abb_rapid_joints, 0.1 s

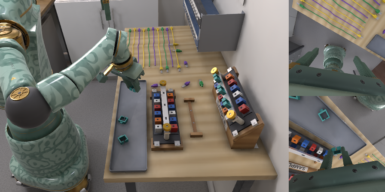R joints 96 78 -77 122 116 -94 35, 476 -332 96, 23 16 -96, -61 80 -1, 27. L joints 136 21 -99 101 -94 106 -136, 456 48 228, 0 0 -100, 0 -100 0, 110. Torso joints 205. Camera 360 -968 625, 18 72 -67, 96 -27 -4
T_ROB_R: MoveAbsJ [95.7,78.4,-77.3,122.2,116.3,-93.7,34.5], vmax, fine, tool0;
T_ROB_R: g_MoveTo 27.1;
T_ROB_L: MoveAbsJ [136.2,20.6,-99.0,101.4,-94.0,105.6,-135.7], vmax, fine, tool0;
T_ROB_L: g_MoveTo 110.0;
Set_torso [204.8];

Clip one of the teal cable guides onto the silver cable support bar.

T_ROB_R: MoveAbsJ [102.9,66.0,-81.1,108.9,131.3,-116.7,21.8], vmax, fine, tool0;
T_ROB_R: g_MoveTo 0.1;
T_ROB_L: MoveAbsJ [135.6,20.6,-99.3,101.4,-94.1,105.2,-135.6], vmax, fine, tool0;
Set_torso [207.6];
